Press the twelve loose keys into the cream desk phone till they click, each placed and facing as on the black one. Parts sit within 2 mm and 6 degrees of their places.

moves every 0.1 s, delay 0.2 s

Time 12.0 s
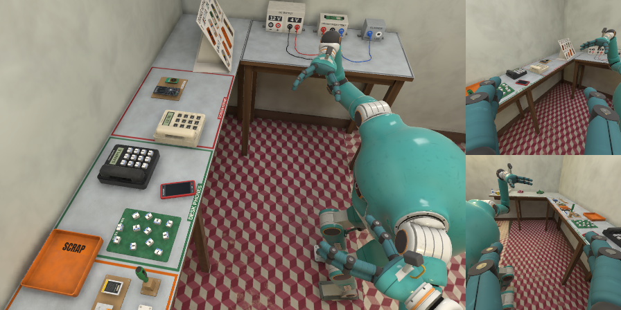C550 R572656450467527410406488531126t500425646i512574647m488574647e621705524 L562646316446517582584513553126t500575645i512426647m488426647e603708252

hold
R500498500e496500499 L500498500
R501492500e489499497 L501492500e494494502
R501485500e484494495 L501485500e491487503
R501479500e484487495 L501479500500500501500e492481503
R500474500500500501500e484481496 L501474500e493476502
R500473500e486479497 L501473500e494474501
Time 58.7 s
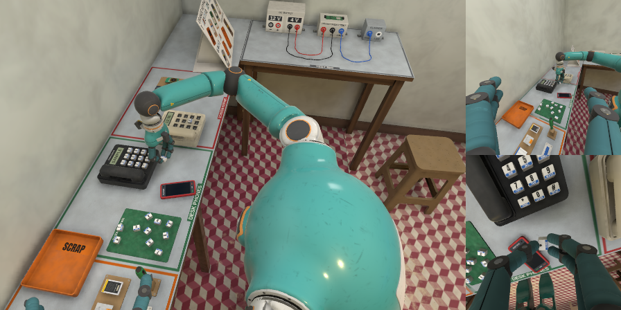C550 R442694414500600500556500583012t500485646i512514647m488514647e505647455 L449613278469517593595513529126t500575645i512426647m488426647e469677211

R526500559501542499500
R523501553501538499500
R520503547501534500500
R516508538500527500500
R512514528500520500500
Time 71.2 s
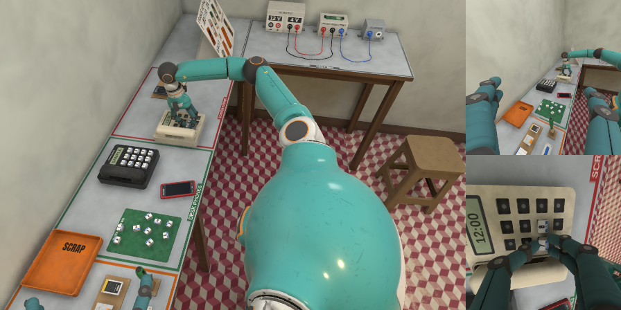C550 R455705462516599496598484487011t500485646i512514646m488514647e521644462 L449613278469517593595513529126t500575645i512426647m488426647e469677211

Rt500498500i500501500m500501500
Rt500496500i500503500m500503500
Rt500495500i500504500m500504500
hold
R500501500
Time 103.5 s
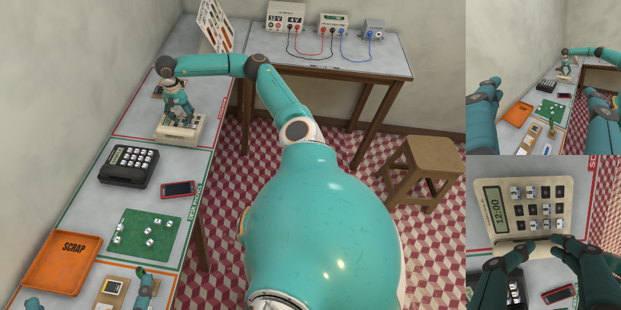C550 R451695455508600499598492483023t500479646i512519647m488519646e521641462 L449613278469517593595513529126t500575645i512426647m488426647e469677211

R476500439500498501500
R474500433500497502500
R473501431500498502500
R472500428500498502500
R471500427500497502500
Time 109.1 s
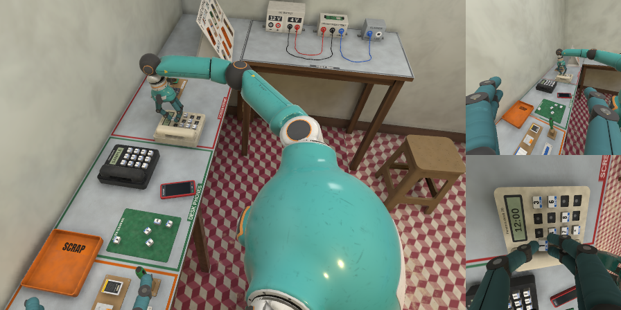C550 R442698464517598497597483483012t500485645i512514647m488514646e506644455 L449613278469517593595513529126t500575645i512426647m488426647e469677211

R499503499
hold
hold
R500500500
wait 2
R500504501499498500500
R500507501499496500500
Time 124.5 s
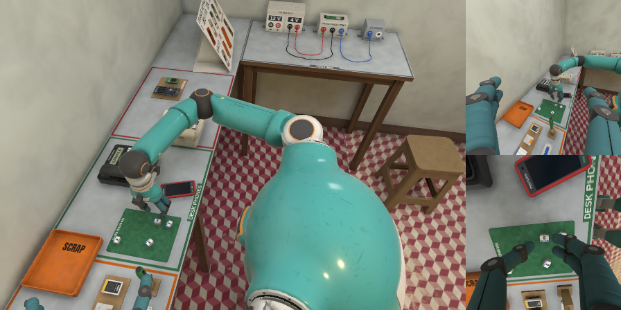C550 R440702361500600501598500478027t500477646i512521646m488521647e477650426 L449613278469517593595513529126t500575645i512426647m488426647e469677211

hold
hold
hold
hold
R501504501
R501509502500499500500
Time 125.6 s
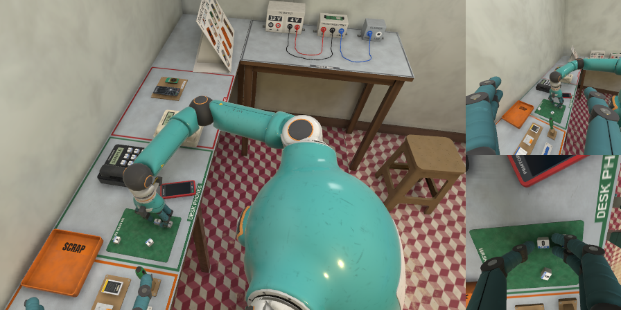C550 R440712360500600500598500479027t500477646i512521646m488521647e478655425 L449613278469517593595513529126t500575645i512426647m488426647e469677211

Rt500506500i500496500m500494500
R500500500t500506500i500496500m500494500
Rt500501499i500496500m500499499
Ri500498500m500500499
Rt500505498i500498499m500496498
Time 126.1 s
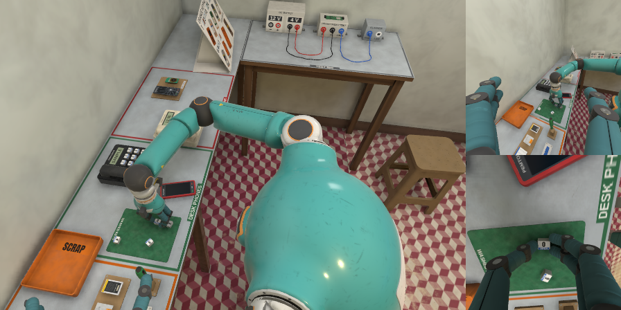C550 R440712360500600500598500479016t500483646i512517647m488516647e478656425 L449613278469517593595513529126t500575645i512426647m488426647e469677211

Rt500508498m500495499
R500498502500499500500t500506498i500499499
R502484512499495500500t500504499i500498499
R505470525499489501500i500497499
R508466537498484501500
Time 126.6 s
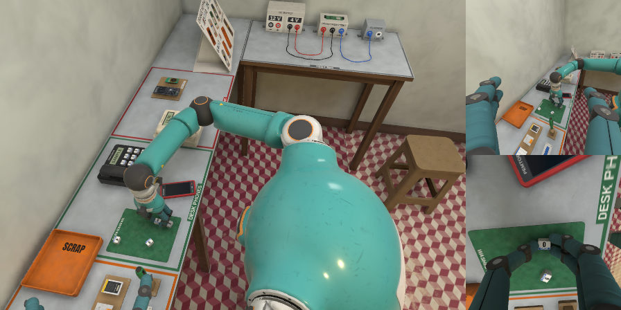C550 R441711361500600500598500481016t500484645i512517647m488517647e478656425 L449613278469517593595513529126t500575645i512426647m488426647e469677211

R510470546498481500500
R511477554498477501500
R513484561497474501500t500505498
R515491567497472501500
R515497571497470502500i500497499m500495498
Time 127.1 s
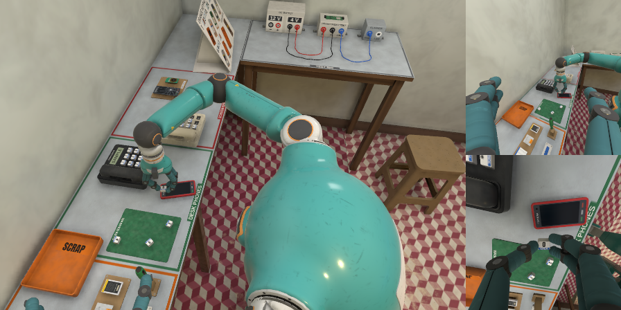C550 R446696385499600496599502516016t500484646i512516646m488516647e491647443 L449613278469517593595513529126t500575645i512426647m488426647e469677211

R516500573497468503500
R516500573498468503500
R515500572498469503500e547486517
R515500572498469504500
R515500568498470504500
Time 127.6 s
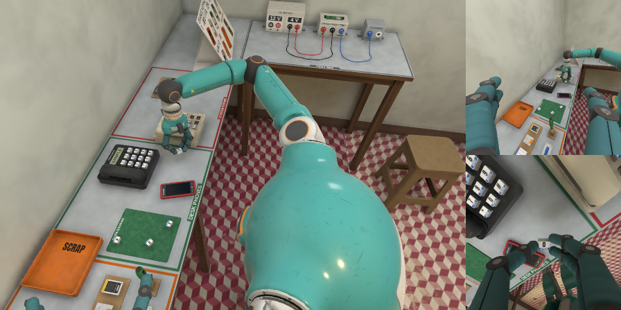C550 R454694424498599490575508566015t500484646i512516646m488516647e520643462 L449613278469517593595513529126t500575645i512426647m488426647e469677211

R514500564498472504500
R512501557498475504500
R511503550499478504500
R509509540499482503500
R507514529500487502500
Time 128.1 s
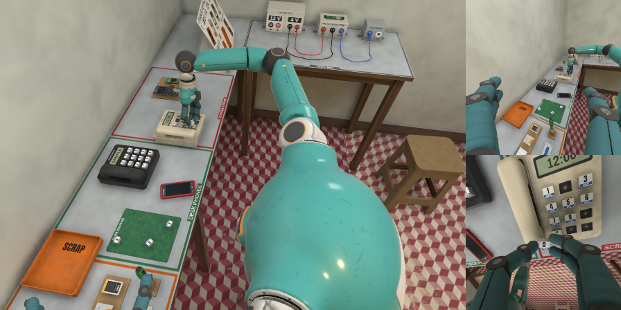C550 R461695458497599484533516593015t500484646i512516646m488516647e537638466 L449613278469517593595513529126t500575645i512426647m488426647e469677211

R503516516500493501500
R501514505
R500509500
hold
hold
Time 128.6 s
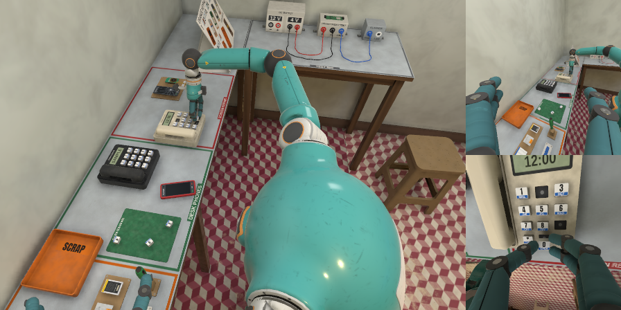C550 R464702469497598483517518597015t500484646i512516646m488516647e539640466 L449613278469517593595513529126t500575645i512426647m488426647e469677211

hold
hold
R499501498500498501500
R499502497500496501500
R499503498500496500500
R499504499
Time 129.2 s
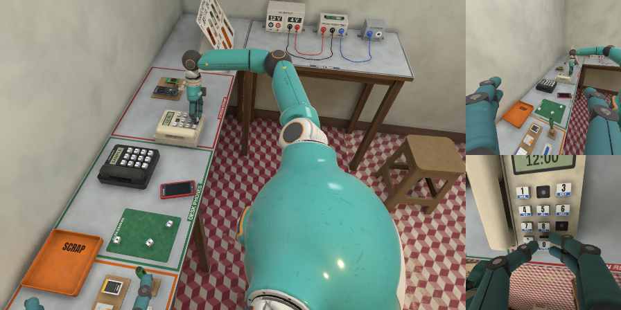C550 R463702468497598483515518597015t500484646i512516646m488516647e539640466 L449613278469517593595513529126t500575645i512426647m488426647e469677211

R500505499
R501506500
hold
R500503500
R500503501
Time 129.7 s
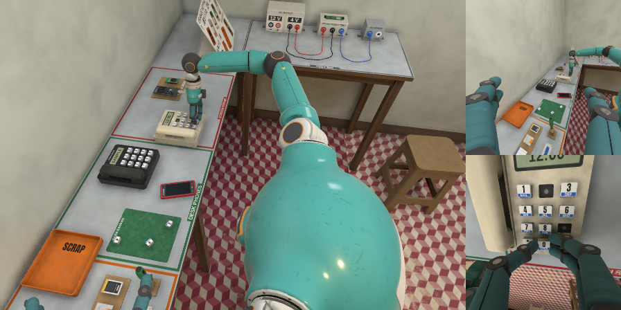C550 R463704468497598483512518598015t500484645i512516646m488516647e539641466 L449613278469517593595513529126t500575645i512426647m488426647e469677211

R501503503t500504499m500496499
Rt500501500i500499500m500499500
Rt500499500i500501500m500501500
Rt500499500i500503500m500503500
Rt500498500i500504500m500504500
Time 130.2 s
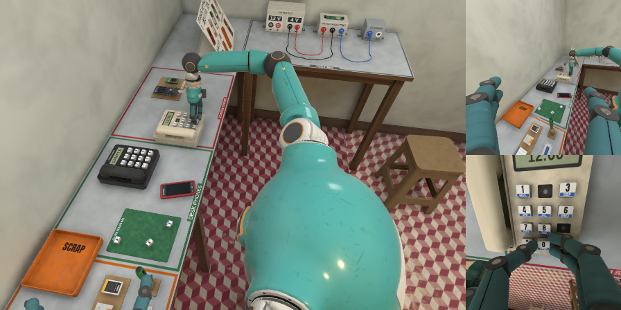C550 R463704468497598482512518598017t500483646i512516646m488516647e539641466 L449613278469517593595513529126t500575645i512426647m488426647e469677211

Rm500503500
Rt500498500i500501500
Ri500499500
Rt500498500i500499500
R500500500
R500497500502500500500
R501494503508500499500
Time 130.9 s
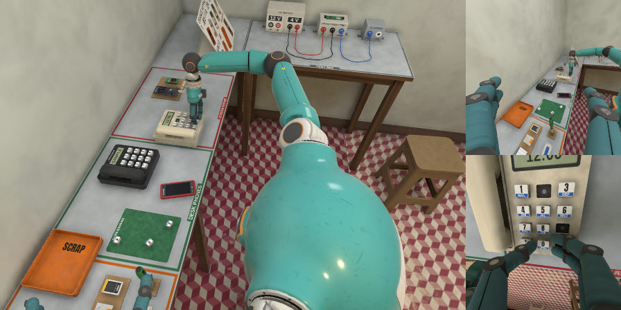C550 R463705469497598482512518598022t500481645i512519646m488520647e539641466 L449613278469517593595513529126t500575645i512426647m488426647e469677211

R502493506514500498500
R501495507516500497500i500501500
R501499507516500498500
R501503504510500499500
R500505502
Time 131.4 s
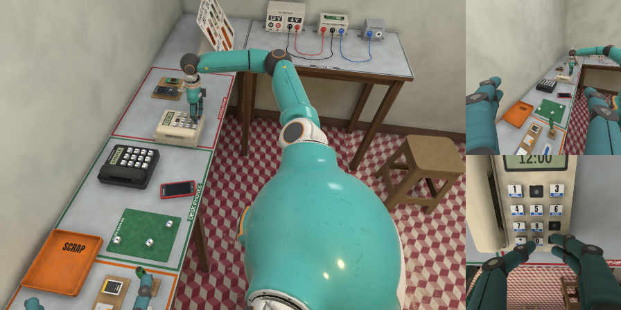C550 R464702471500600500512500599023t500479645i512519646m488520647e539639466 L449613278469517593595513529126t500575645i512426647m488426647e469677211

R500507501
R500510501
hold
hold
Rt500498502
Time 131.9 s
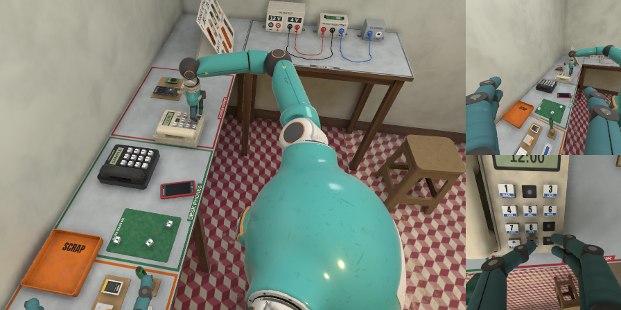C550 R464703472500600508512492599023t500480644i512520646m488520647e539639466 L450613278469517593595513529126t500575645i512426647m488426647e469677211

hold
R500507502501500499500t500497502m500499500
R500502502t500501500i500498500m500496499
R500495499t500502500i500497500m500495499
R499486488500496499500t500503499i500497499
R497479474500491500500t500499500i500501500m500502500
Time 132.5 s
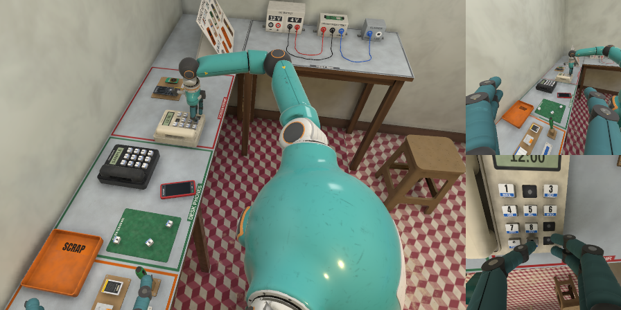C550 R464703472501600508512492599021t500480645i512519646m488518647e538640466 L449613278469517593595513529126t500575645i512426647m488426647e469677211

R495482461499487499500t500498501e495493499
R493487452499484499500
R492493443498481498500
R491497436498479499500
R491500430498477499500
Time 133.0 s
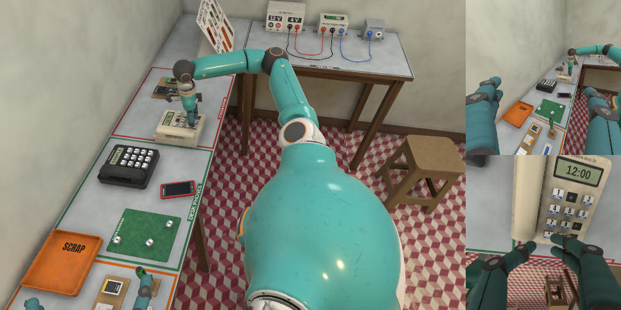C550 R462695454500600508490492599022t500480645i512519646m488519646e536637465 L449613278469517593595513529126t500575645i512426647m488426647e469677211

R491500427497476498500
R490501423497475498500
R490501422498475499500e450512478
R490500424498475499500
R491500425497475499500
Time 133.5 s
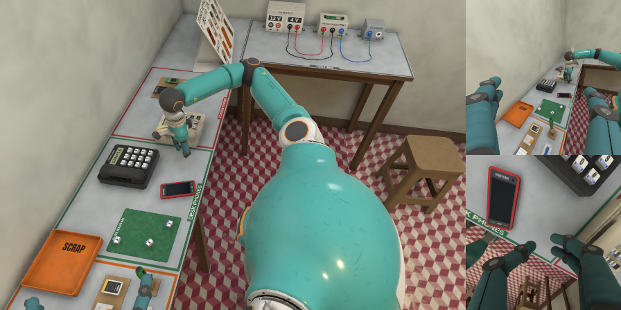C550 R457695414500600505447496585022t500480645i512519646m488519646e516644461 L449613278469517593595513529126t500575645i512426647m488426647e469677211

R491502428497476499500
R491501434498478500500
R493505441498481500500
R494511448498483500500
R495519458498486500500
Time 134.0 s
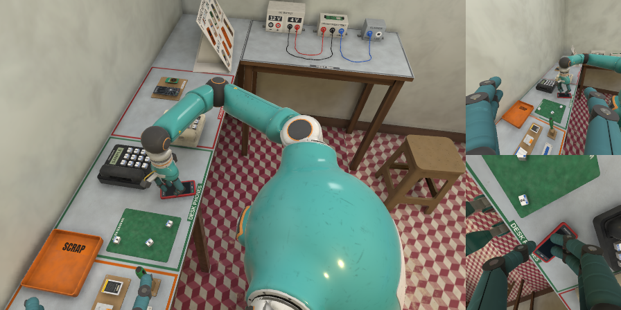C550 R452695375500600502416499554022t500480645i512519646m488519646e489649441 L449613278469517593595513529126t500575645i512426647m488426647e469677211

R496524469499490500500
R498523483499494501500
R500518495
R501511500
R500505501
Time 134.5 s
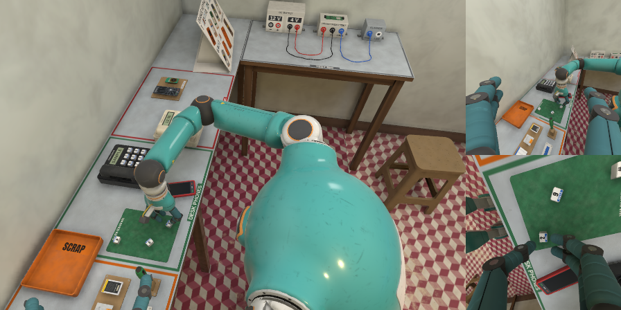C550 R450705358500600500407500536022t500480645i512519646m488519646e479656426 L449613278469517593595513529126t500575645i512426647m488426647e469677211

hold
hold
hold
R500504500500500499500
R500508500
R500510500
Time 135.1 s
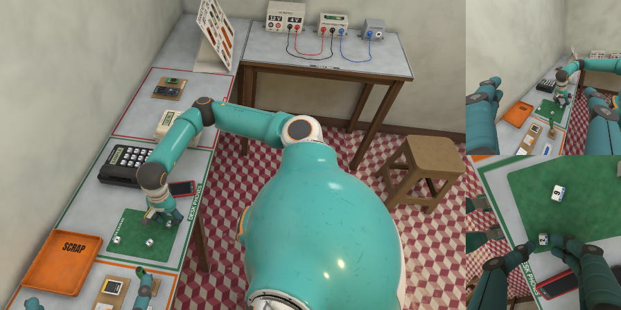C550 R450708358500600500407500536022t500480645i512519646m488519646e479658427 L449613278469517593595513529126t500575645i512426647m488426647e469677211

R500509501
R500507500
Rt500504500i500497500m500496500
R500501500t500505500i500496500
Rt500505500m500496500
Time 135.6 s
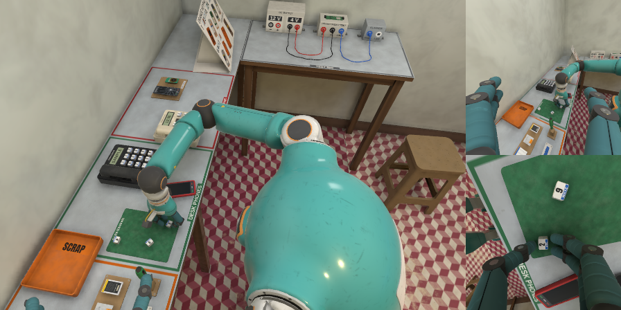C550 R450712358501600500407501536022t500480646i512519646m488519646e480660427 L449613278469517593595513529126t500575645i512426647m488426647e469677211

Rt500505500i500496500m500495500
Rt500505500i500496500
Rt500500499i500499500m500501500
Rt500503498i500498499m500498499
Rt500505498m500496499
R499498503500502500500m500496499
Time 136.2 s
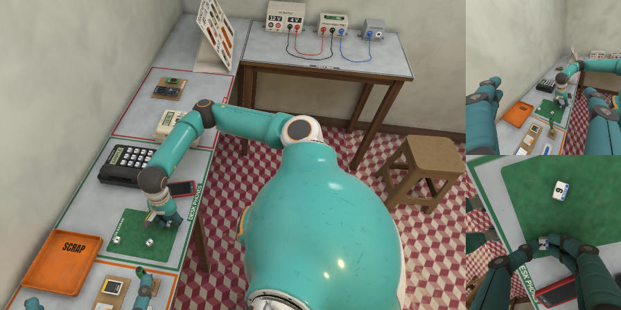C550 R450712358500600500407501536013t500485646i512515647m488515647e480660427 L449613278469517593595513529126t500575645i512426647m488426647e469677211

R499484518500513499500
R498470534500525499500i500497499
R497466546501534499500
R497471552501539497500
R497477557501542497500
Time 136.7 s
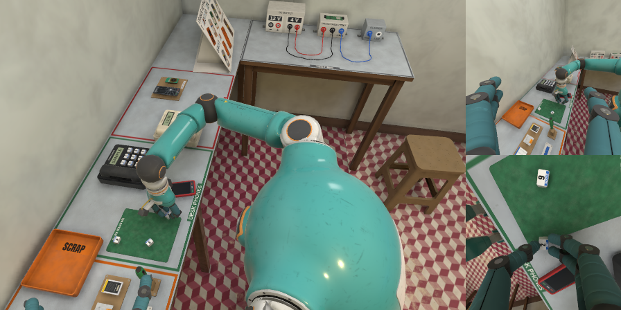C550 R450705366501600500416501554012t500486645i512515646m488515647e483656433 L449613278469517593595513529126t500575645i512426647m488426647e469677211

R496484561502545497500
R496492564502548496500
R496497566503549496500e531489525
R496500568504550496500e529489521
R496500568505551496500
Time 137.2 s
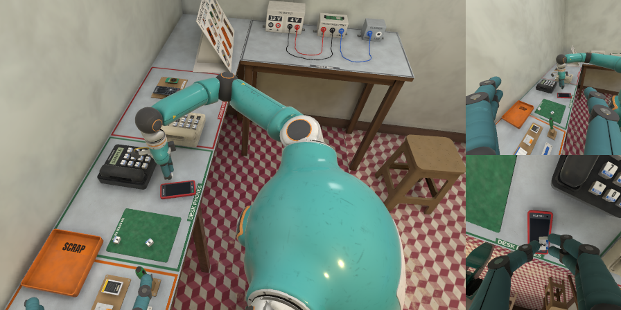C550 R448694397506600498482503598012t500486645i512515646m488515647e498649449 L449613278469517593595513529126t500575645i512426647m488426647e469677211

R496501568505551496500
R496500567506550496500
R496500565507548496500
R497500562507546497500
R497501558507543497500
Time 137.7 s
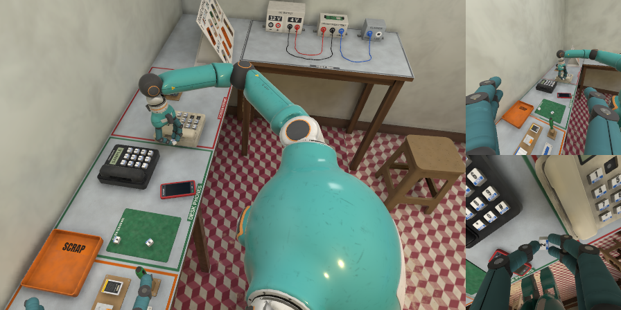C550 R446694434512599497570494571012t500486645i512515646m488515647e510645457 L449613278469517593595513529126t500575645i512426647m488426647e469677211

R497503554506540497500
R497509547506535497500
R497515540506529497500
R498516523504517498500
R499514507
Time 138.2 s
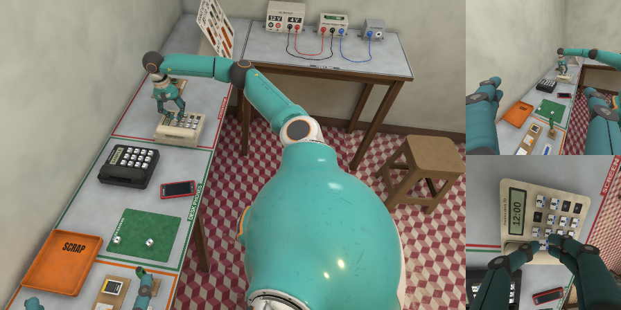C550 R444696465516599496599484499012t500486645i512515646m488515647e509644457 L449613278469517593595513529126t500575645i512426647m488426647e469677211

R500508500
R500503500
hold
hold
hold
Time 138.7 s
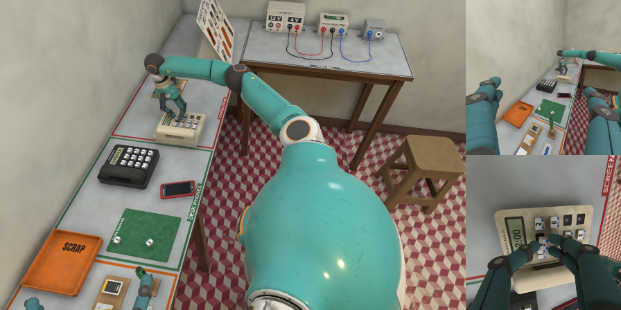C550 R444701472517598497597483483012t500486645i512515646m488515647e506646455 L449613278469517593595513529126t500575645i512426647m488426647e469677211

R499501500500499501500
R498502501500498501500
R498503501500498501500
R499504501
R500505501
R500505500
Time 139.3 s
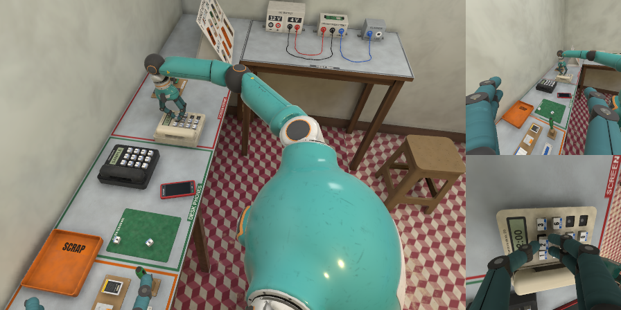C550 R443702472516599498598484486012t500486645i512515646m488515647e506647455 L449613278469517593595513529126t500575645i512426647m488426647e469677211

R500504500
R500502500
R499501500
R498501500
Rt500501500i500499500m500499500
